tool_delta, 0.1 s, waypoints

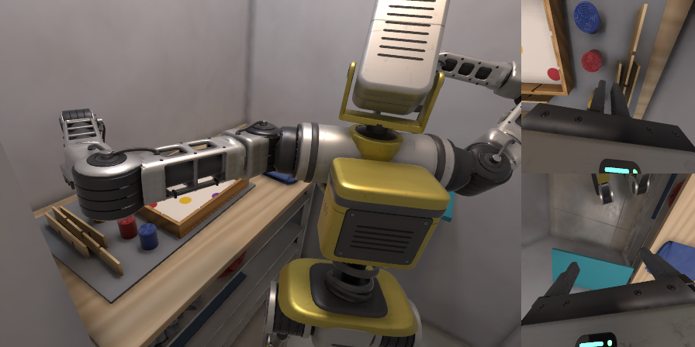R 412 280 752, 0 100 0, -100 0 10, 110. L -374 444 559, 0 100 0, -66 0 -75, 12. Base. Camera 582, 4 51 86, 100 -7 0

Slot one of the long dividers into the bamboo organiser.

L488549537500500494500 B500500500
